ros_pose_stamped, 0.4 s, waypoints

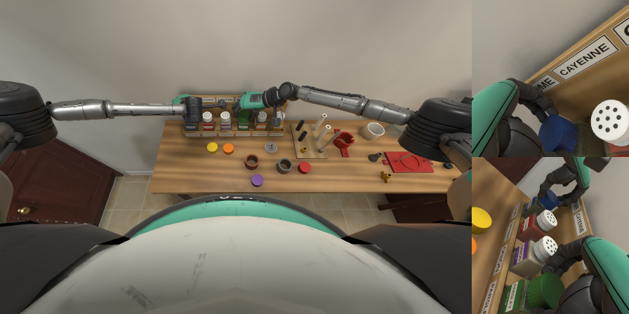R 514 -34 917, 22 17 -96, 20 96 21, 40, tips 15 18 124, 24 71 125, 7 75 126, -10 40 59, -21 40 54. L 518 196 921, 13 26 -96, -91 -35 -22, 40, tips 16 -19 124, 24 -74 125, 6 -76 125, -10 -40 59, -21 -40 54. Base. Head 0 63. Camera 67 1 1433, 44 0 -90, 0 -100 0
right_pose: {position: {x: 0.5143, y: -0.0337, z: 0.9167}, orientation: {x: 0.113, y: 0.984, z: 0.096, w: 0.100}}
right_gripper: {position: 0.0398}
right_thumb: {thumb_x: 0.0153, thumb_y: 0.0183, thumb_z: 0.1244}
right_index: {index_x: 0.0241, index_y: 0.0713, index_z: 0.1250}
right_middle: {middle_x: 0.0067, middle_y: 0.0749, middle_z: 0.1255}
right_ring: {ring_x: -0.0099, ring_y: 0.0403, ring_z: 0.0592}
right_little: {little_x: -0.0214, little_y: 0.0404, little_z: 0.0538}
left_pose: {position: {x: 0.5180, y: 0.1959, z: 0.9209}, orientation: {x: -0.821, y: 0.550, z: 0.019, w: 0.149}}
left_gripper: {position: 0.0404}
left_thumb: {thumb_x: 0.0156, thumb_y: -0.0194, thumb_z: 0.1243}
left_index: {index_x: 0.0236, index_y: -0.0739, index_z: 0.1250}
left_middle: {middle_x: 0.0056, middle_y: -0.0757, middle_z: 0.1250}
left_ring: {ring_x: -0.0096, ring_y: -0.0399, ring_z: 0.0590}
left_little: {little_x: -0.0213, little_y: -0.0400, little_z: 0.0540}
base: {forward: 0.0000, left: 0.0000, turn_left: 0.000}
head: {pan: -0.002, tilt: 1.100}

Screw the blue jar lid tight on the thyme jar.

right_pose: {position: {x: 0.5157, y: -0.0348, z: 0.9153}, orientation: {x: 0.194, y: 0.971, z: 0.087, w: 0.108}}
right_gripper: {position: 0.0251}
right_thumb: {thumb_x: 0.0174, thumb_y: 0.0479, thumb_z: 0.1164}
right_index: {index_x: 0.0225, index_y: 0.0591, index_z: 0.1221}
right_middle: {middle_x: 0.0060, middle_y: 0.0583, middle_z: 0.1207}
right_ring: {ring_x: -0.0099, ring_y: 0.0411, ring_z: 0.0577}
right_little: {little_x: -0.0214, little_y: 0.0414, little_z: 0.0518}
left_pose: {position: {x: 0.5182, y: 0.1967, z: 0.9202}, orientation: {x: -0.775, y: 0.613, z: 0.008, w: 0.154}}
left_gripper: {position: 0.0260}
left_thumb: {thumb_x: 0.0171, thumb_y: -0.0453, thumb_z: 0.1174}
left_index: {index_x: 0.0220, index_y: -0.0614, index_z: 0.1222}
left_middle: {middle_x: 0.0058, middle_y: -0.0613, middle_z: 0.1204}
left_ring: {ring_x: -0.0106, ring_y: -0.0417, ring_z: 0.0564}
left_little: {little_x: -0.0215, little_y: -0.0418, little_z: 0.0507}
base: {forward: 0.0000, left: 0.0005, turn_left: 0.000}
